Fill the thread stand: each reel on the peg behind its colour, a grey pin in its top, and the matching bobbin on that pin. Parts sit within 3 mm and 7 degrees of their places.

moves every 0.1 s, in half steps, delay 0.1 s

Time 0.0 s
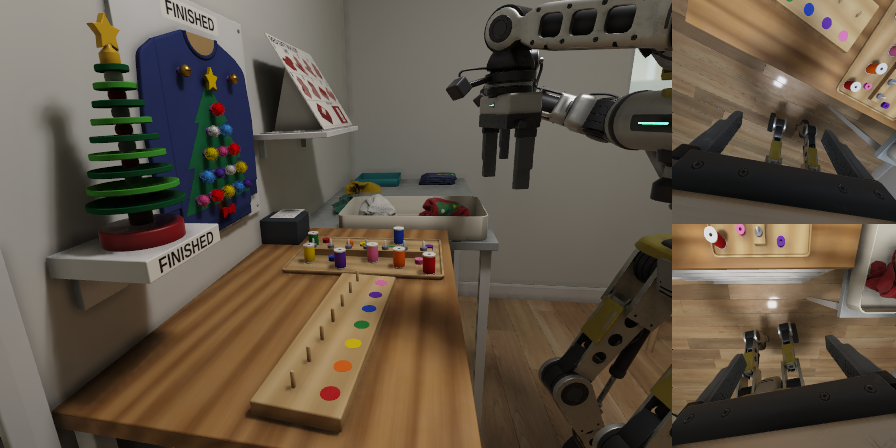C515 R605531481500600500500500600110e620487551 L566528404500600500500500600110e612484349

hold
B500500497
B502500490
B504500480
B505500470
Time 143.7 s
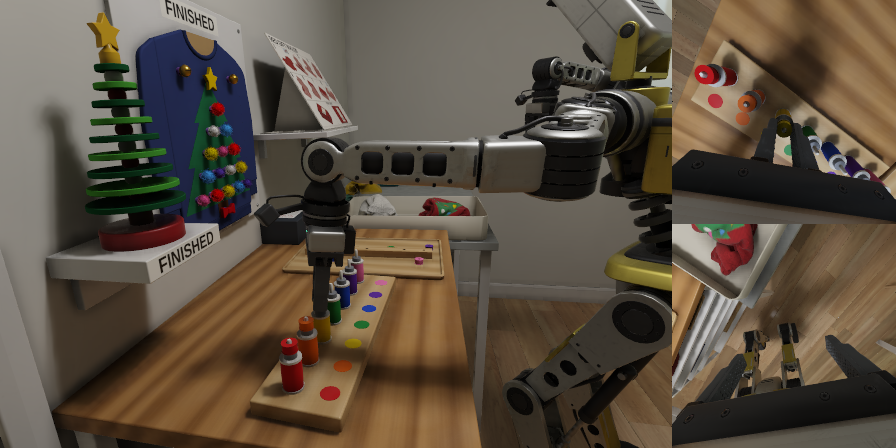C515 R648531538500600500581500558110e714487565 L491569384488599498488500599020e568517370

L500502500
hold
L500502500500500500512
hold
L500498500
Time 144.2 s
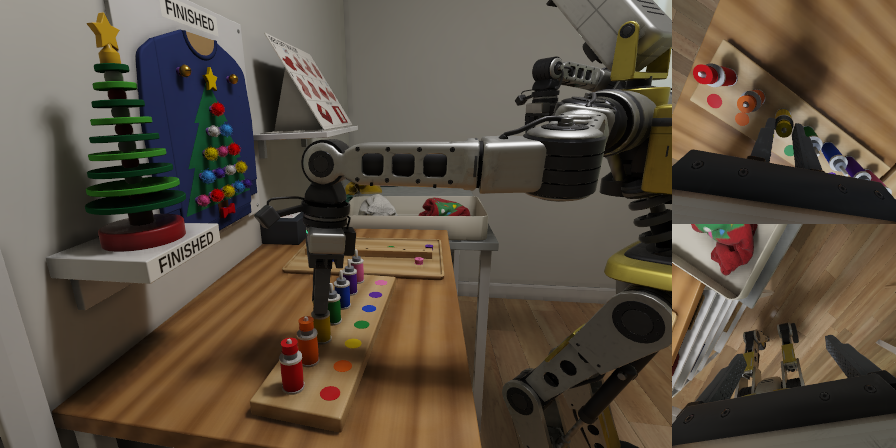C515 R648531538500600500581500558110e714487565 L491569384488599498488500599032e568517370

L500482500
L500464502
L504442511e495500503
L509430527
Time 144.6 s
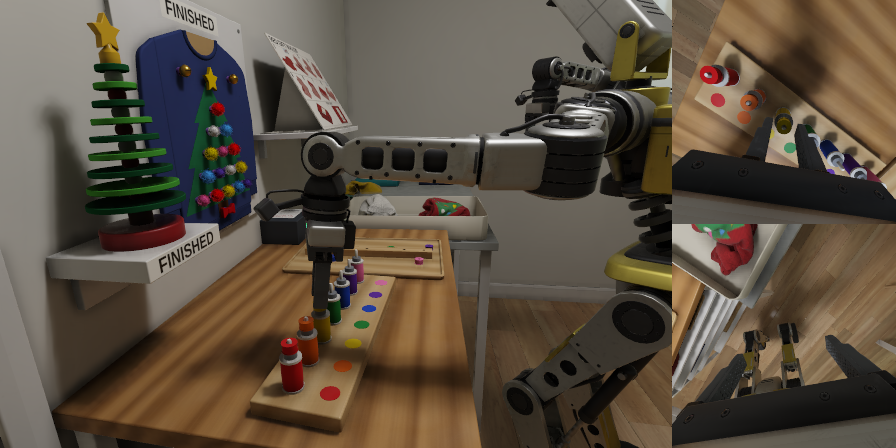C515 R648531538500600500581500558110e714487565 L491566384488599498488500599032e568516370

L521448555500492500500
L532478581500484500500
L537502593500478500500
L537514595500474498500e489506508
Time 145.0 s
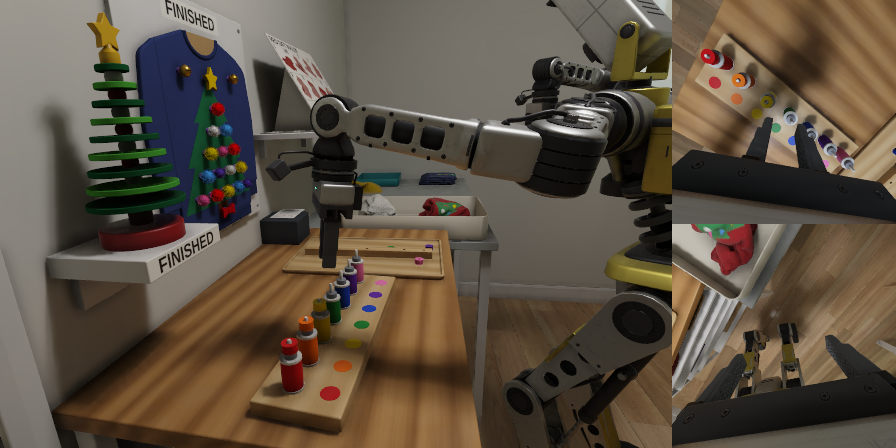C515 R648531538500600500581500558110e714487565 L495555396487599498482500598032e568515370

L537520595500472498500
L537520593500470500500
L537520593502466500500
L537520593502464500500
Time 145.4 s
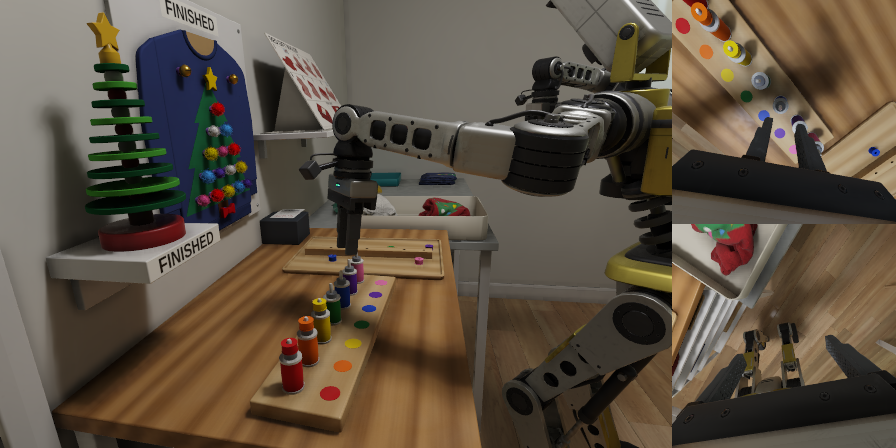C515 R648531538500600500581500558110e714487565 L503558417489599494462501592032e564515373

L537522595502464500500
L537520595502462500500
L537520593500462500500
L537520593500462500500
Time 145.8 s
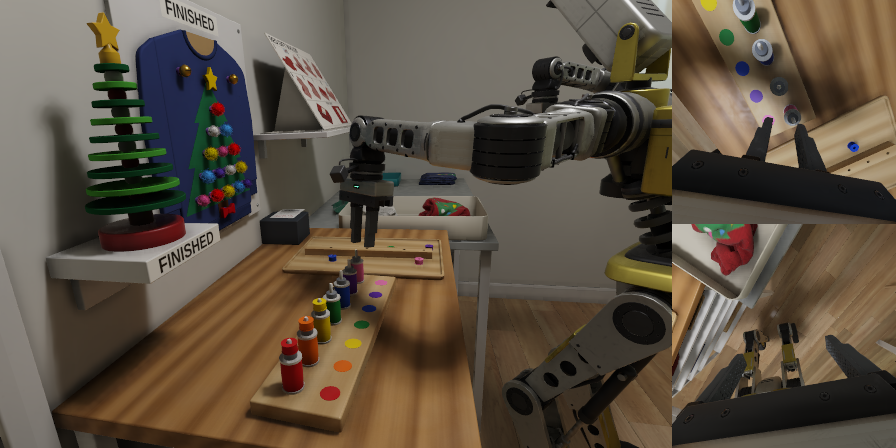C515 R648531538500600500581500558110e714487565 L512563438490599492438500578032e555512381

L537520595502462500500
L537520595502464500500
L537520593500466500500
Re500500500 L537520593500468500500e463488583
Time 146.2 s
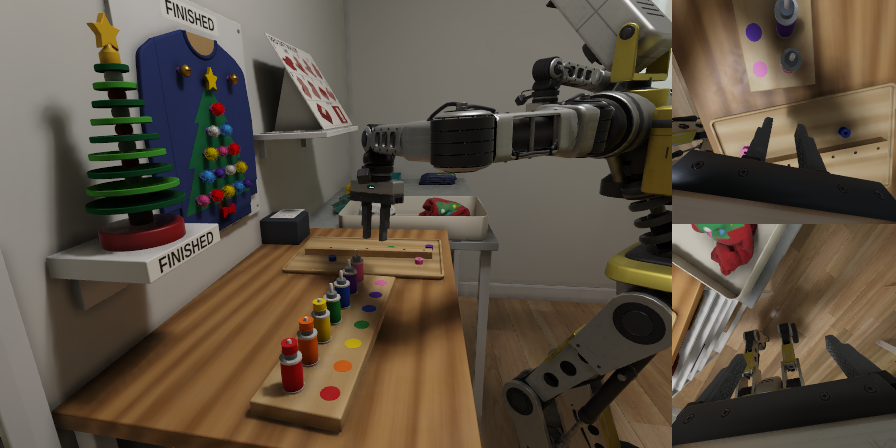C515 R648531538500600500581500558110e714487565 L520568459493599490418500558032e545510395

L537520593502470500500
L535520593502474502500
L535530585500478500500
L528534572500480500500
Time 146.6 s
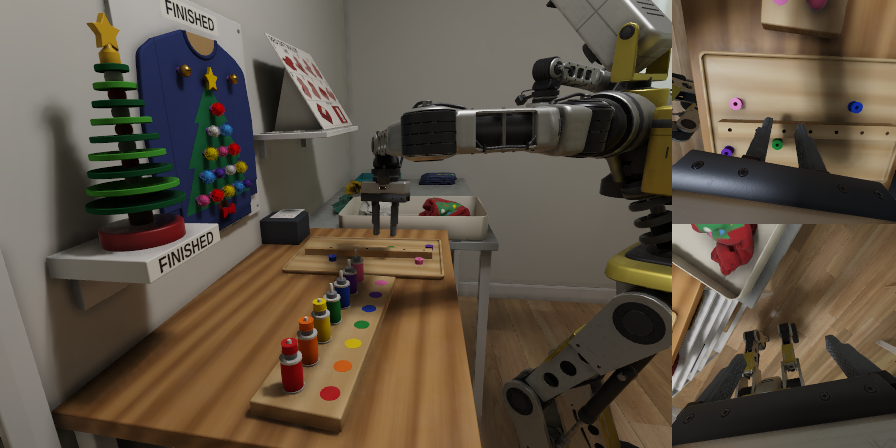C515 R648531538500600500581500558110e714487565 L528572480495599489408500538032e537509415

L518534548
L509530523
L503518505
L500506500
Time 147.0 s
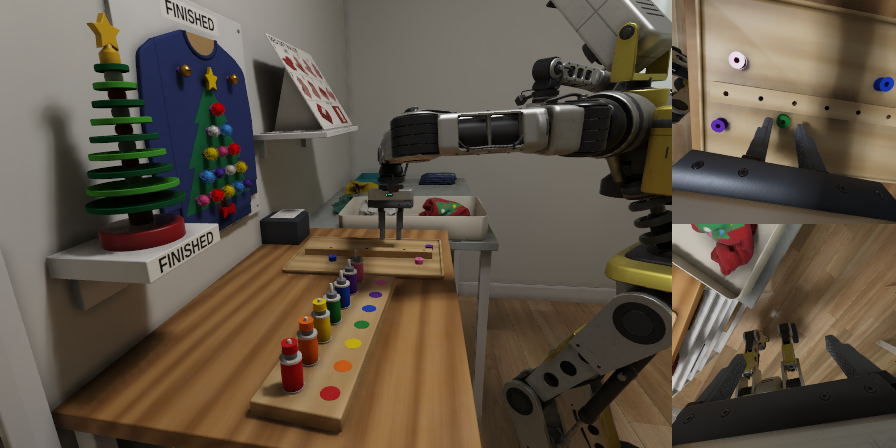C515 R648531538500600500581500558110e714487565 L532580491496599488404500530032e536511427

hold
hold
L500512500
L500524500
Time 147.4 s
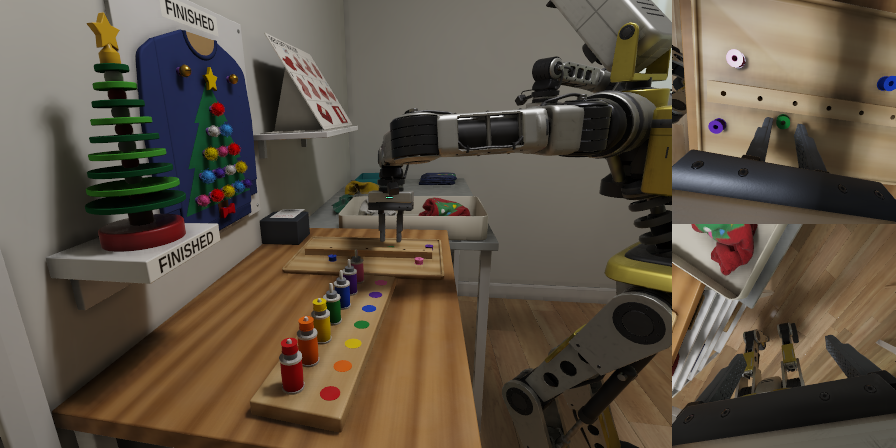C515 R648531538500600500581500558110e714487565 L532581491496599488405500530032e536511427

L500528498
L500524500
L500514500
hold
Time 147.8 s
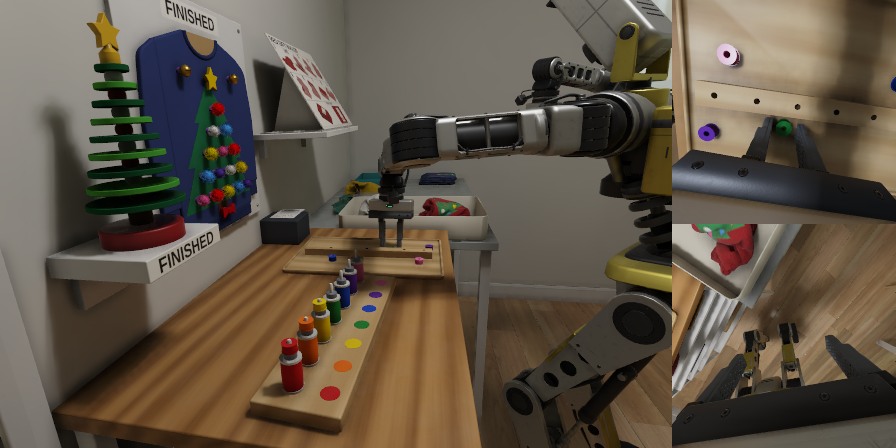C515 R648531538500600500581500558110e714487565 L532586491496599488405500530032e536513428

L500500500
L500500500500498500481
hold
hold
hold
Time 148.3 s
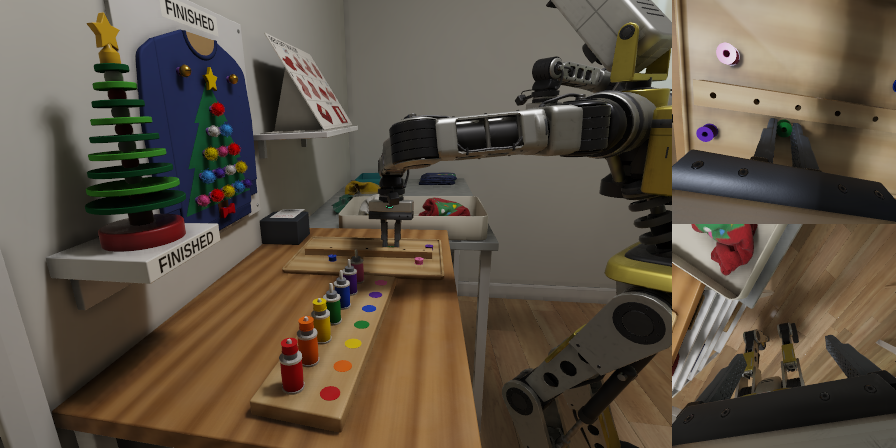C515 R648531538500600500581500558110e714487565 L532587491497599488404500529020e536513428

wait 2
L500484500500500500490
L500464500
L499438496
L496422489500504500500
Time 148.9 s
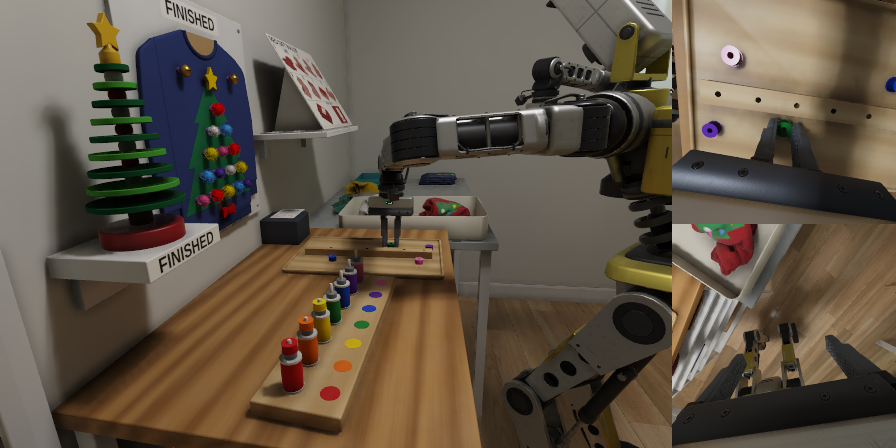C515 R648531538500600500581500558110e714487565 L532583491497599488404500529020e536512427

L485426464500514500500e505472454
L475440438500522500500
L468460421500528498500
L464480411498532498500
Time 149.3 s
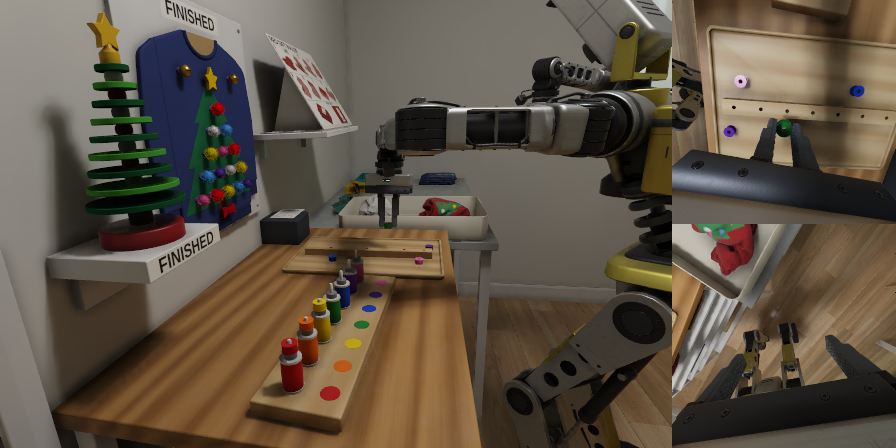C515 R648531538500600500581500558110e714487565 L529567483495599489408499538020e537507417

L461490408498532500500
L461494408500534500500
L461496408500536500500
L461496408500536500500
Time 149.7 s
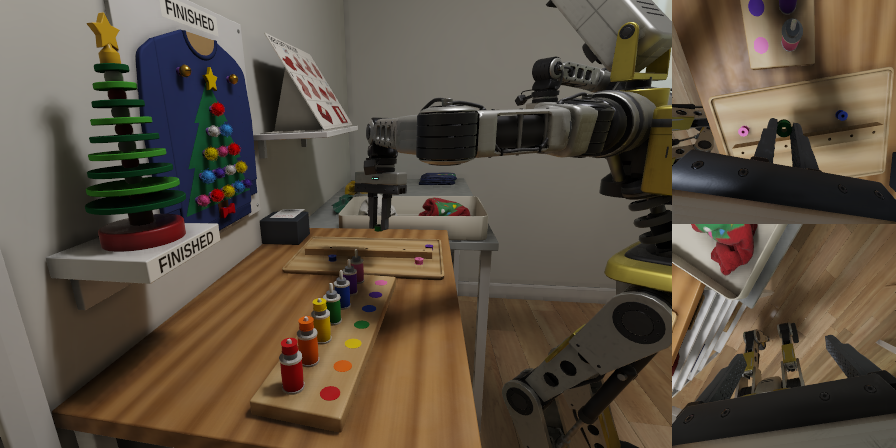C515 R648531538500600500581500558110e714487565 L521564463493599491420500560020e543509398

L461496408498538500500
L463496407498538500500e547518440
L463496407500538500500e545522448
L461496408500538500500
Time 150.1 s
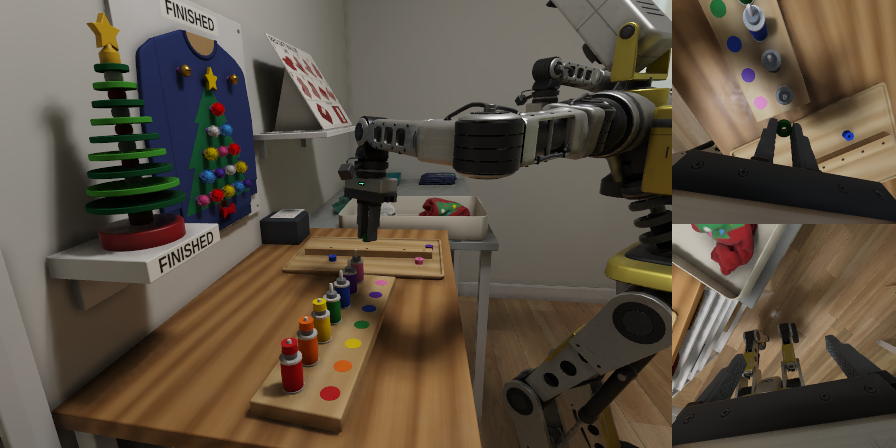C515 R648531538500600500581500558110e714487565 L513563442490599493440500580020e553512383

L461496408498538500500
L461496408498536500500
L461496408500536500500
L462496410500536500500
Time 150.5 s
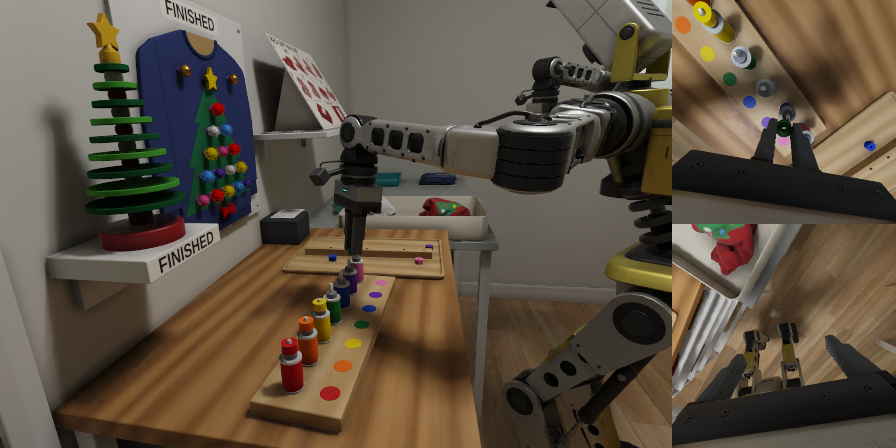C515 R648531538500600500581500558110e714487565 L504562421489599496465500594020e562515374

L465498413498534500500e520510486
L468502423498532502500
L479510445500532500500
L488514468500528500500
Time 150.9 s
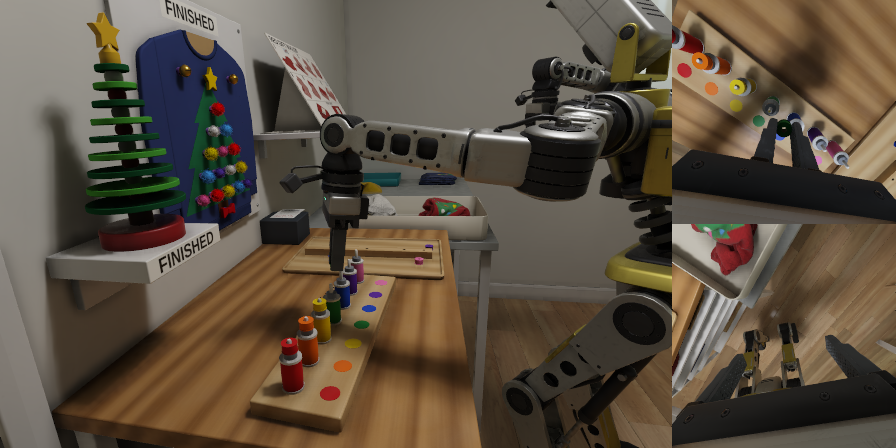C515 R648531538500600500581500558110e714487565 L497562402488599499490500599020e567517370

L493510487498516500500
hold
hold
hold
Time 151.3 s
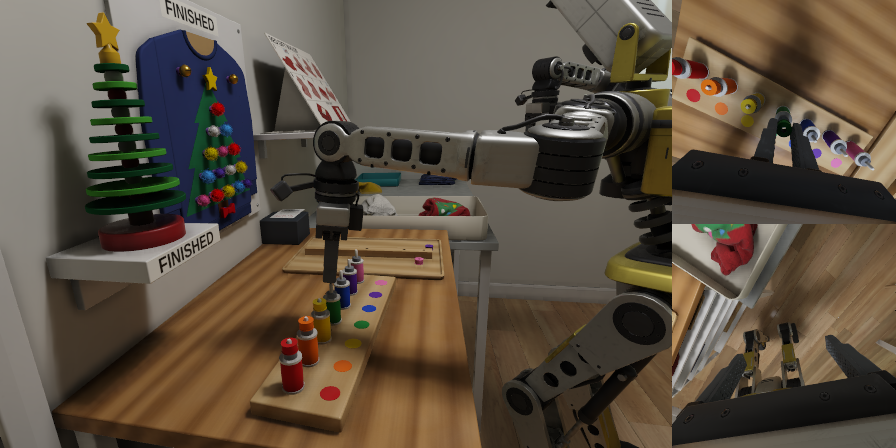C515 R648531538500600500581500558110e714487565 L495564397488599500503501600020e568516370

L500504500
L502508502
L502516500
L500520500
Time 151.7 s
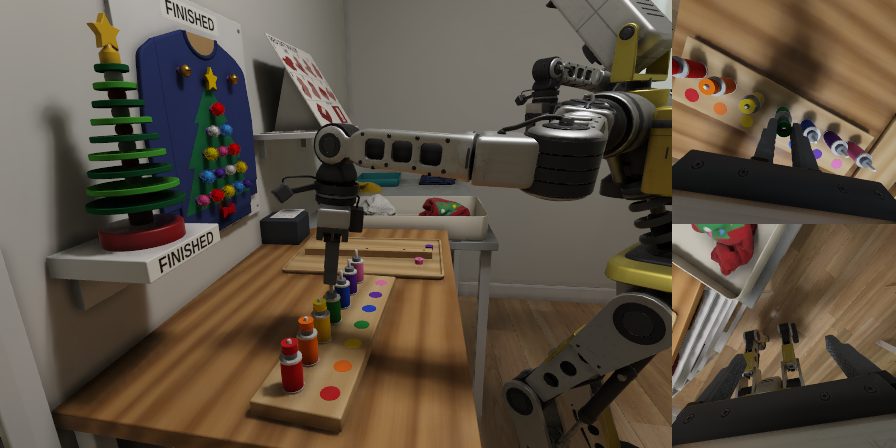C515 R648531538500600500581500558110e714487565 L495565398488599500503501600020e568516370

L500522500
L500520500
hold
hold
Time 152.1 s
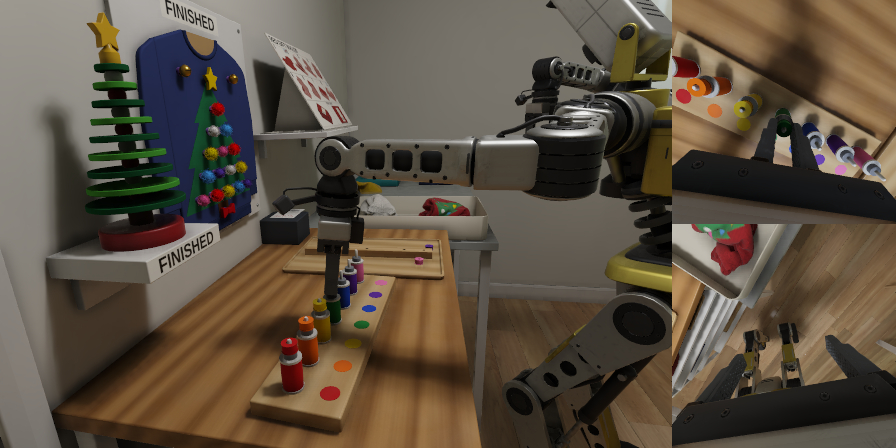C515 R648531538500600500581500558110e714487565 L495569398488599500503500600020e568516370

L500502500500502500512
hold
hold
hold
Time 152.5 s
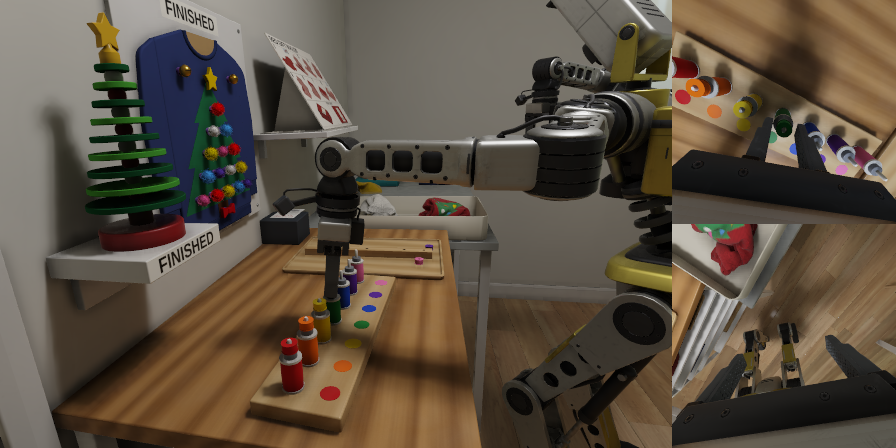C515 R648531538500600500581500558110e714487565 L495569398488599500504500600032e568516370

L500496500
L500482500
L500464502e496504503
L501446514e493500505
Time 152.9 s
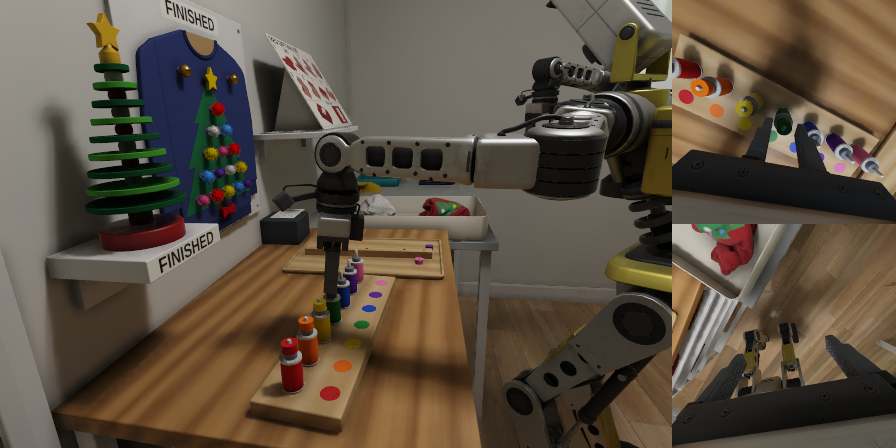C515 R648531538500600500581500558110e714487565 L495567397488599500504501600032e568516370

L498438531500498500500e484492511
L498466562500486500500e473490520
L499504588500474500500e465492527
L499524600500470500500e460492534
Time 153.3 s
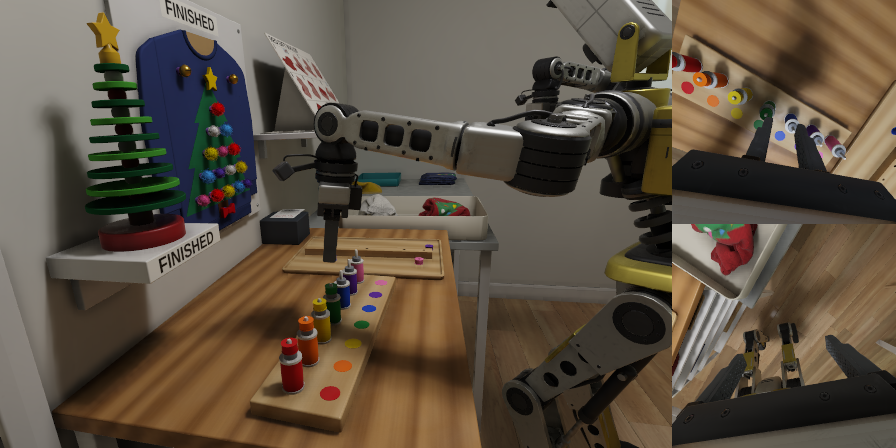C515 R648531537500600500581500558110e714487565 L495558408488599499497500600032e565515372

L500528602500468500500e455490541
L498526602502464500500
L499528600502464500500
L499528598500464500500
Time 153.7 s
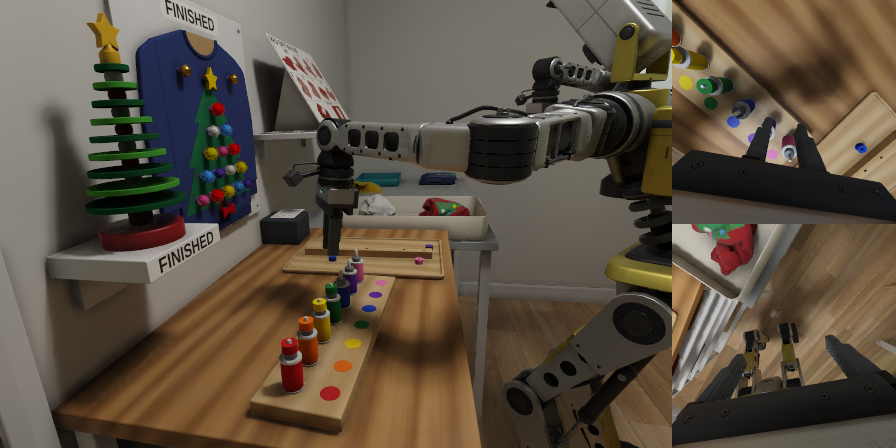C515 R648531538500600500581500558110e714487565 L494564430488599496471500596032e555513381

L499528600500462500500
L499528600500462500500
L499528600500462500500
L497526600502462502500
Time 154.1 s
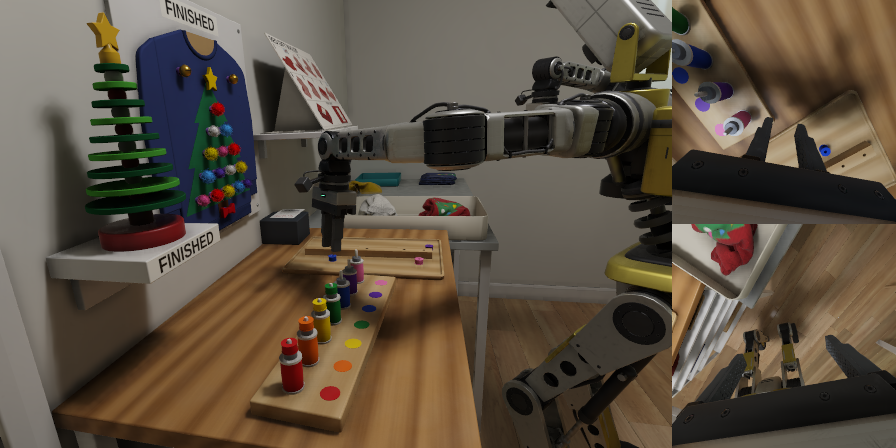C515 R648531538500600500581500558110e714487565 L494570453490599493445501584032e544510397

L499526598502464502500e471494591
L500528594500464500500e478498594
L498528584500466500500e484504587
L499526555500468502500e492508561
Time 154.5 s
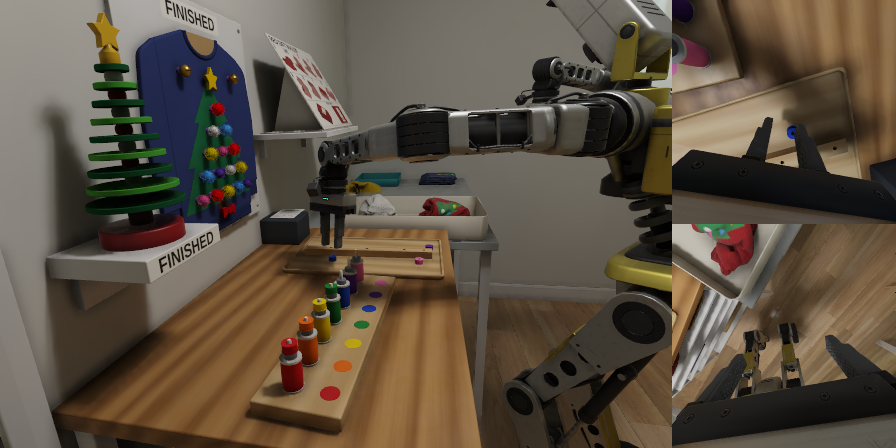C515 R648531538500600500581500558110e714487565 L494576474493599490424501565032e537510417

L499524527500472502500e496506533
L500516508502484500500
hold
hold
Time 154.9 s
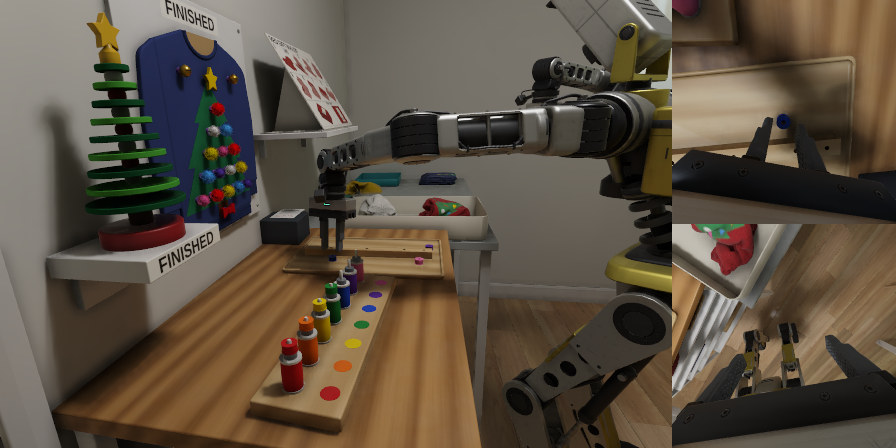C515 R648531538500600500581500558110e714487565 L493581480494599490414500552032e536511427

hold
L500512500
L500524500
L502528498
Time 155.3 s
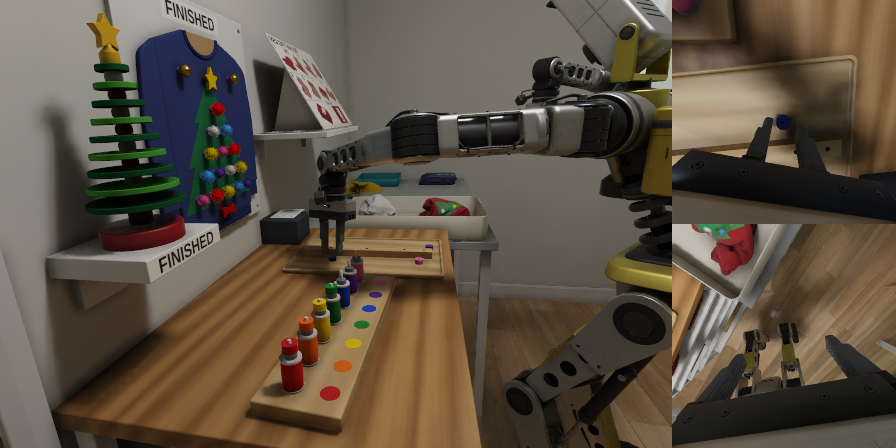C515 R648531538500600500581500558110e714487565 L493582480494599490414500552032e536511427

L500524498
L500514500
hold
hold
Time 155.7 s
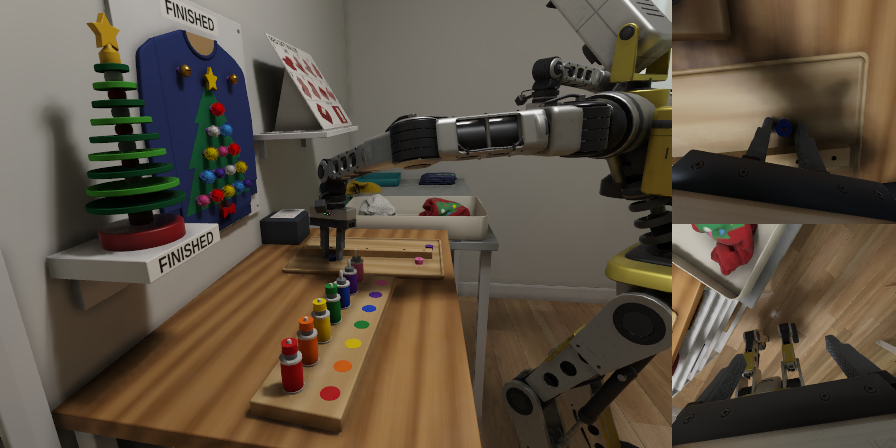C515 R648531538500600500581500558110e714487565 L493586480494599490415500552032e536513427

L500500500500500500481
hold
hold
hold
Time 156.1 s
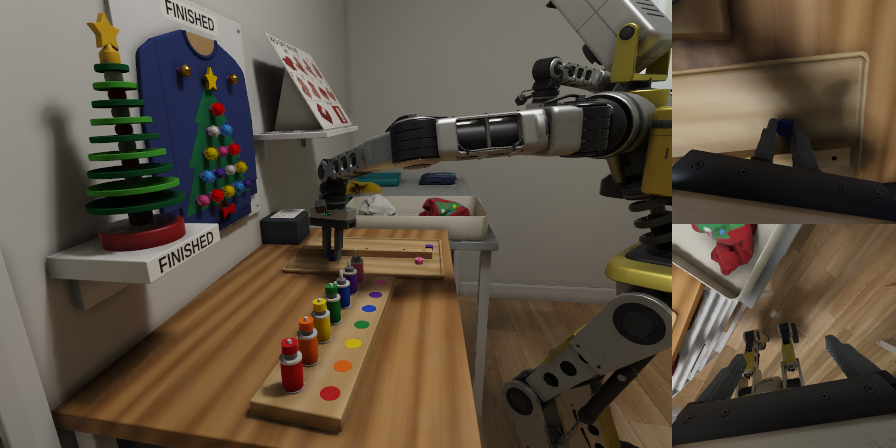C515 R648531538500600500581500558110e714487565 L493586480494599490415500552020e536513427

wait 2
L500490498500500500490
L501478494
L502470479
L502466459500502500500
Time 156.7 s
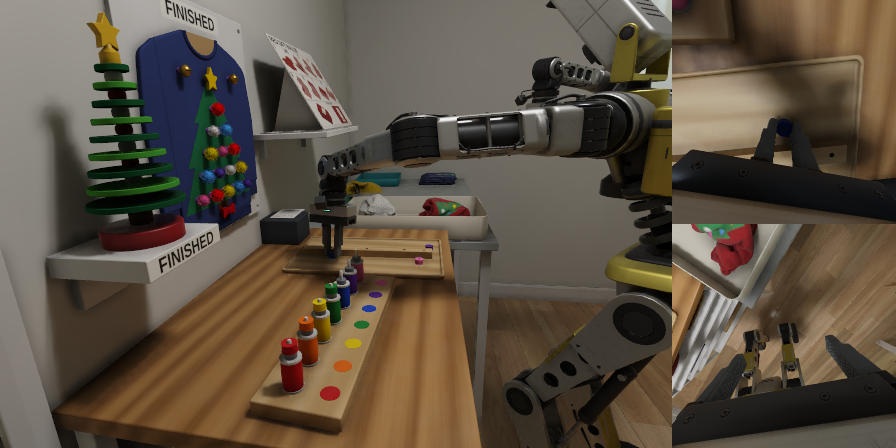C515 R648531538500600500581500558110e714487565 L494583479494599490415500552020e536512426

L503466440500514500500
L507468431500526500500
L506468427500532500500
L506470425498534500500
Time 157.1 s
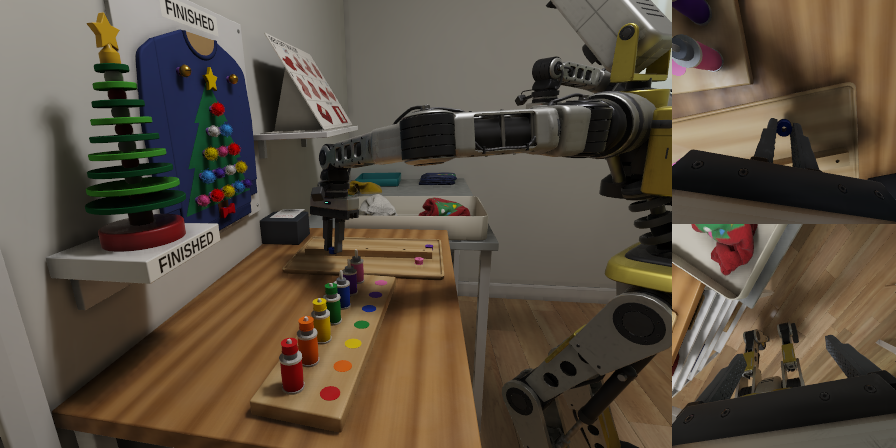C515 R648531538500600500581500558110e714487565 L495576465492599491422500563020e538510413

L506472425498534500500
L506472427500534498500
L506472427500536498500
L506472425500536500500
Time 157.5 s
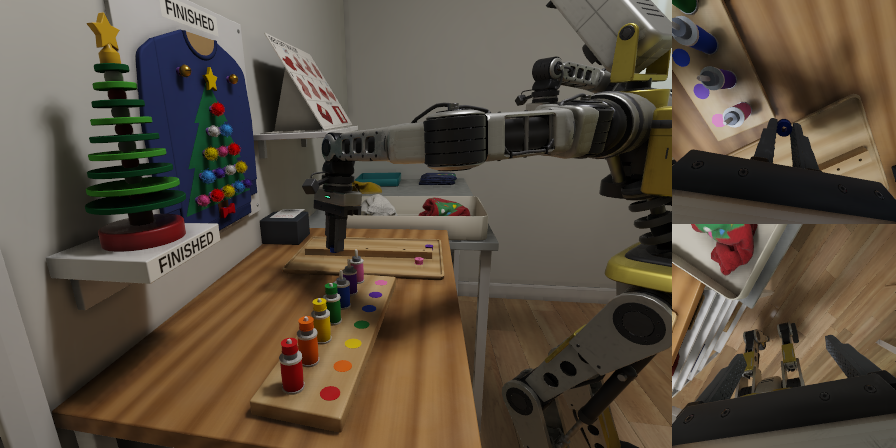C515 R648531538500600500581500558110e714487565 L496569449490599493442500582020e544510396

L506470425500536500500
L506470425498538498500
L504472428500538500500
L506474425500536500500e541516457
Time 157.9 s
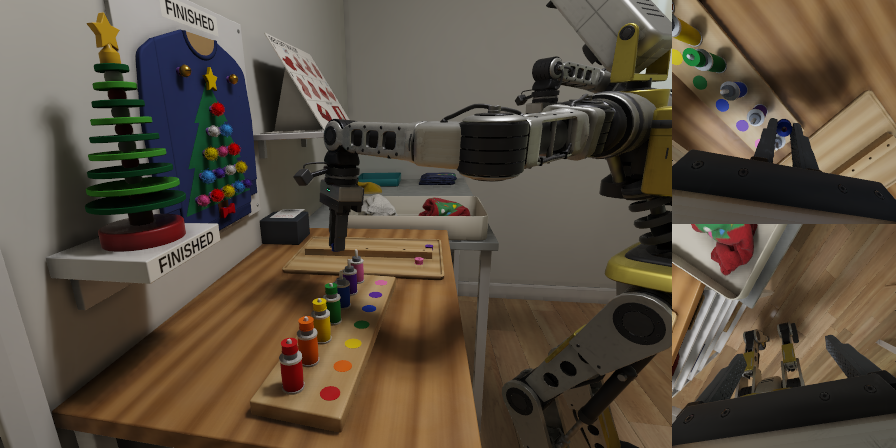C515 R648531538500600500581500558110e714487565 L498563432488599496468500595020e553512383

L505478424500536500500
L506484427500536500500
L506502438498534498500
L503518453498534500500
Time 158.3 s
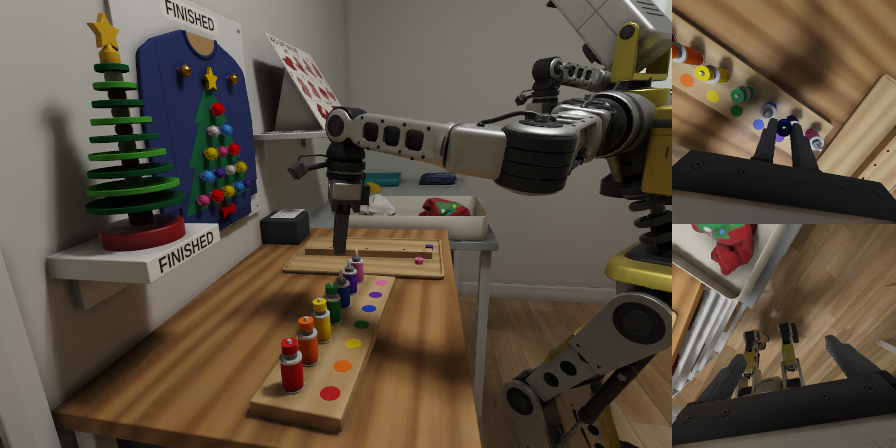C515 R648531537500600500581500558110e714487565 L499558416488599500494499600020e562515374

L501524473500534500500
L500522492500532500500
L500514500500518500500
L500504500500506500500e502510500
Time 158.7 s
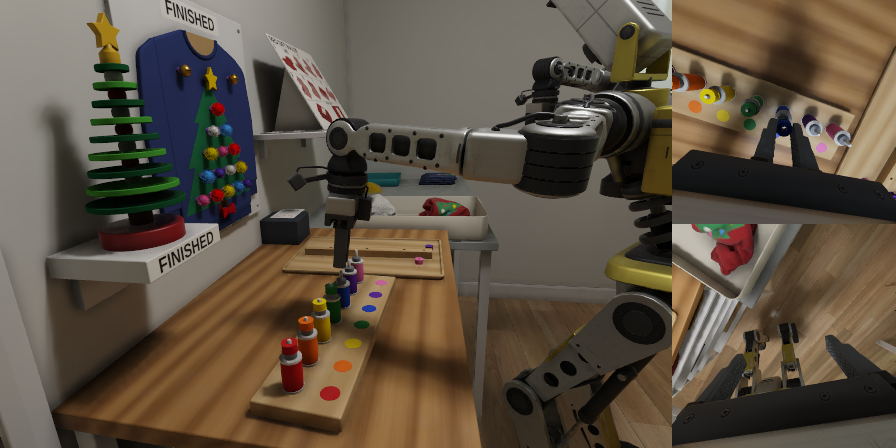C515 R648531538500600500581500558110e714487565 L499563411488599502519500598020e567516371

Le498510502
hold
hold
L500504500
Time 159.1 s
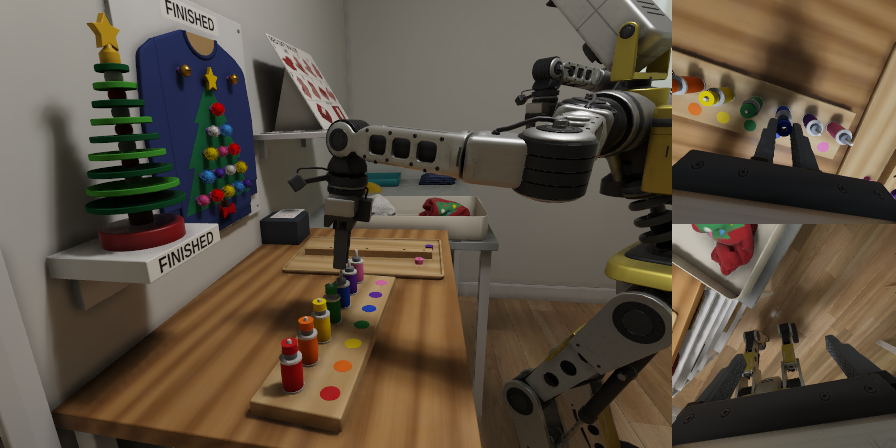C515 R648531538500600500581500558110e714487565 L499563411488599503520500598020e567517371

L500510500
L500516500
L500520500
L500522498
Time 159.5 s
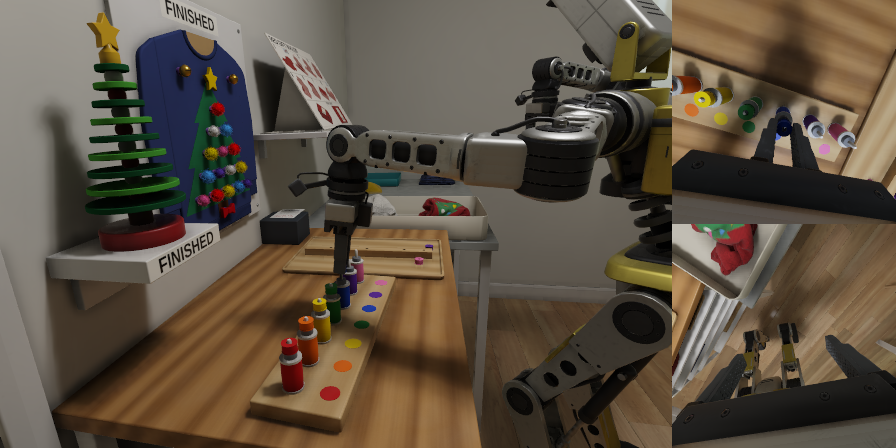C515 R648531538500600500581500558110e714487565 L499566411488599502520500598020e567517371

L500520498
L500510500
hold
hold
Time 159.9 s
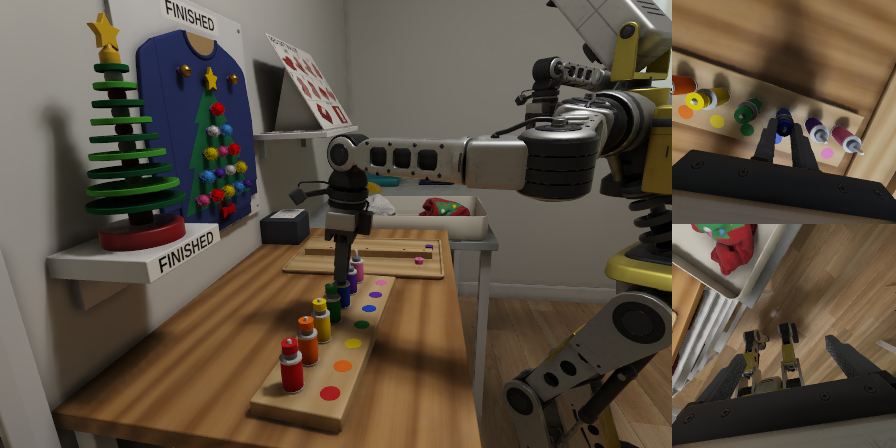C515 R648531538500600500581500558110e714487565 L499569410488599502519500598020e567517371

L500502500500500500512
hold
hold
hold
L500490500
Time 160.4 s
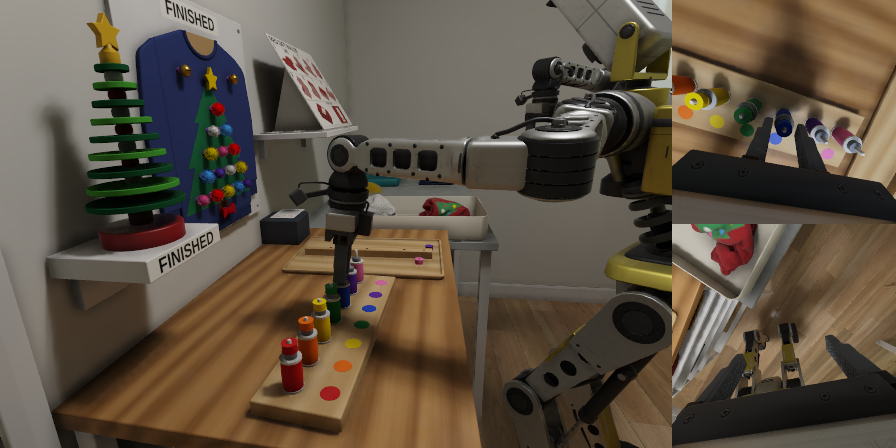C515 R648531538500600500581500558110e714487565 L499569410488599502519500598032e567517370

L498472500
L504452507
L514438520
L530450541e493504505
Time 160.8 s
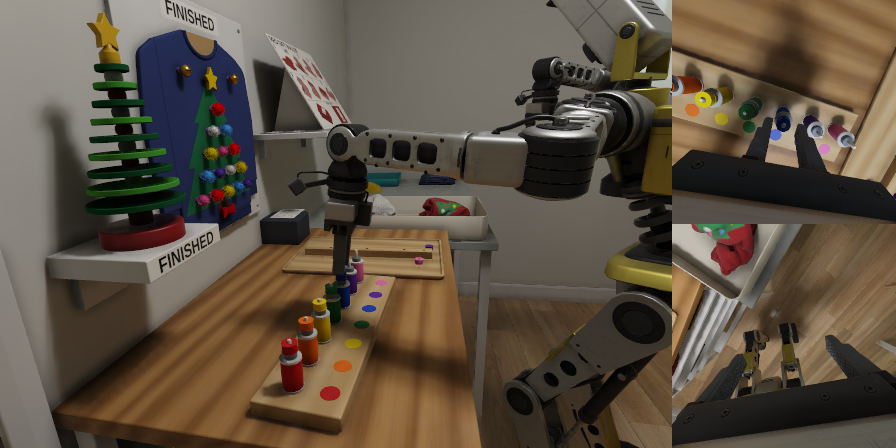C515 R648531538500600500581500558110e714487565 L500563411488599503519500598032e567516371

L550486566
L559514582
L564524585500502498500
L564524585500504498500
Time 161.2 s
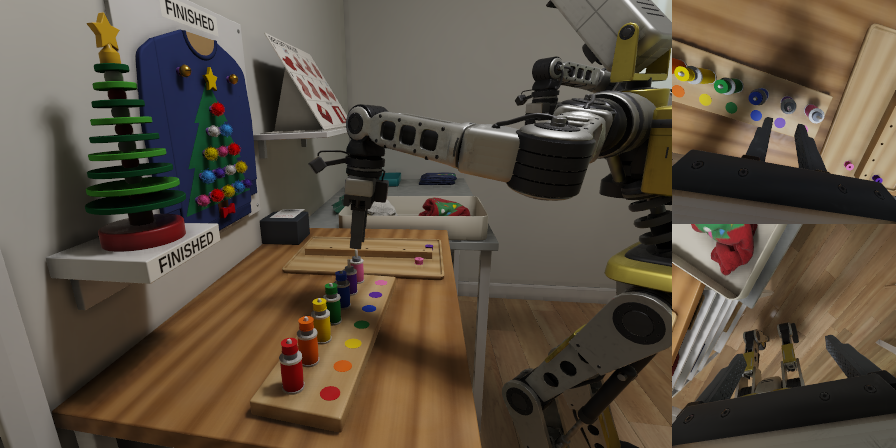C515 R648531538500600500581500558110e714487565 L509559424487599502519500598032e565516372

L561524584500504500500e474494522
L561524584502506500500e469496529
L561524584e464494534
L562524586502504500500
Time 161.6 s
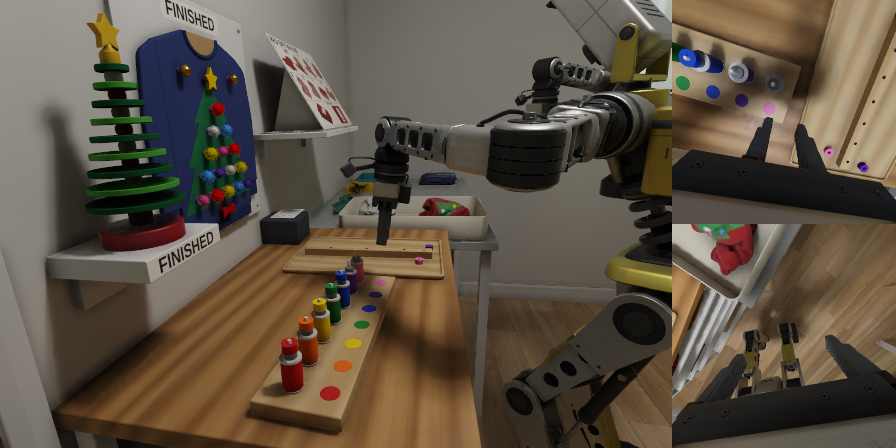C515 R648531538500600500581500558110e714487565 L523564443488599502523501597032e559514376

L562524586500506500500
L563526583500506498500
L563524583
L561524584502504500500
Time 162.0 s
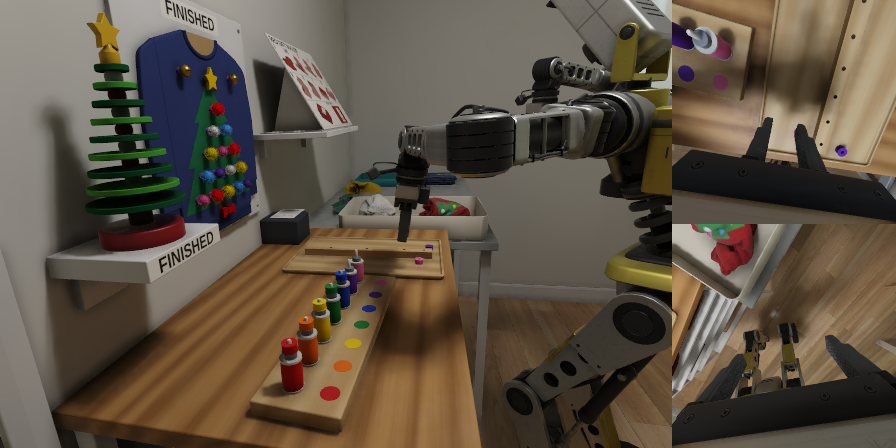C515 R648531538500600500581500558110e714487565 L537570462488599503527501596032e548511389

L561524584
L559524582500502500500e464490605
L556524579500502500500e470492606
L545524561e484500583
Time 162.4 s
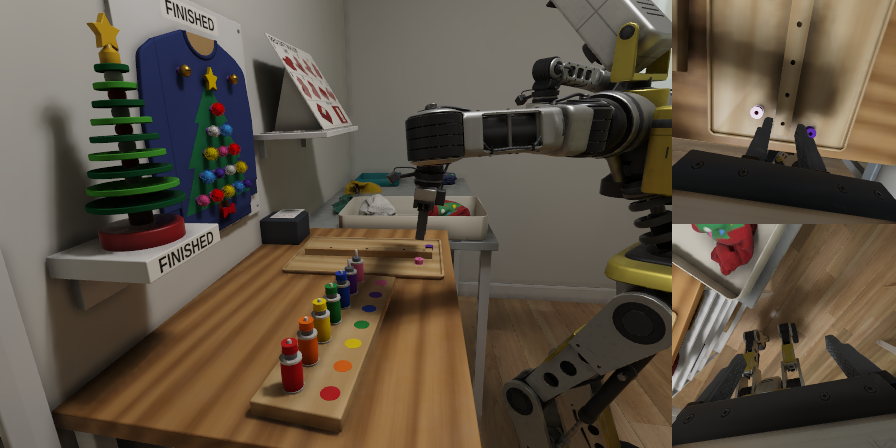C515 R648531538500600500581500558110e714487565 L550575481488599503529501596032e538509411

L527526535e492508551
L511520516e498506523
hold
hold
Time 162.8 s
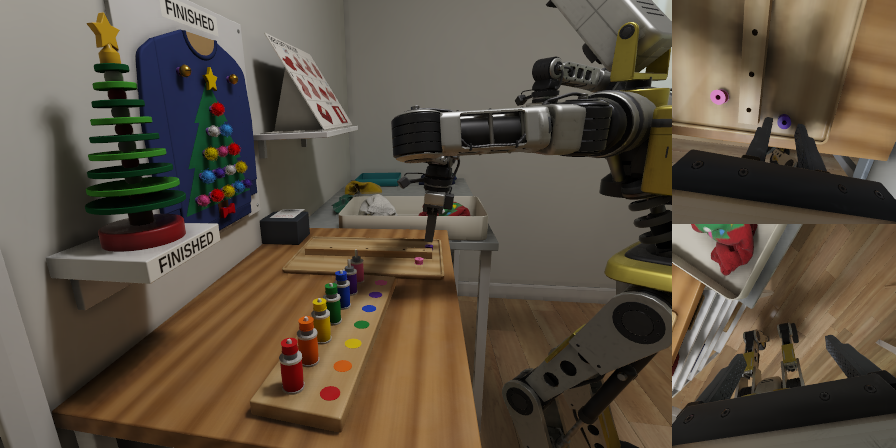C515 R648531538500600500581500558110e714487565 L557580490488599503529501596032e536510424

L498500500
hold
L500500500
L500506500
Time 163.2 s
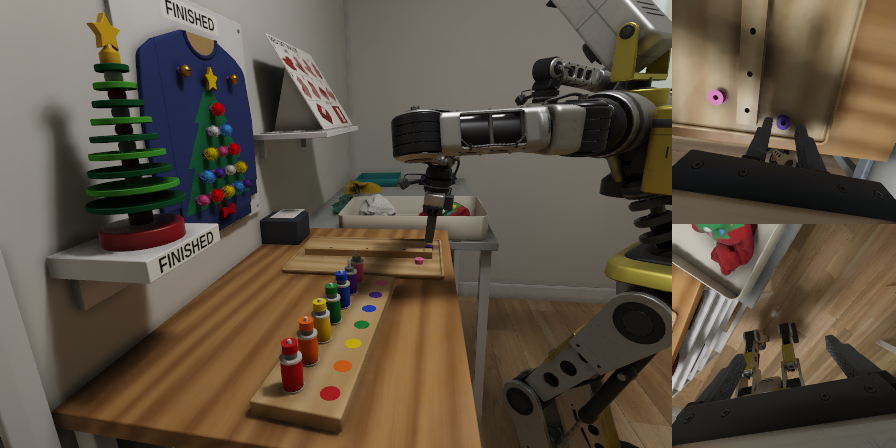C515 R648531538500600500581500558110e714487565 L557581491488599503529500596032e536510424

L500518500
L500526500
L500528500
L502520500
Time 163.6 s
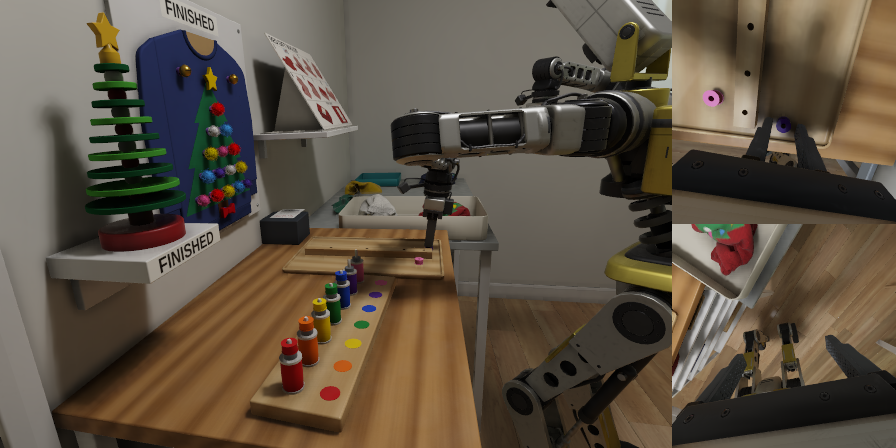C515 R648531538500600500581500558110e714487565 L557584491488599503529500596032e536511425

L500508500
L500502500
hold
L500500500500500500481
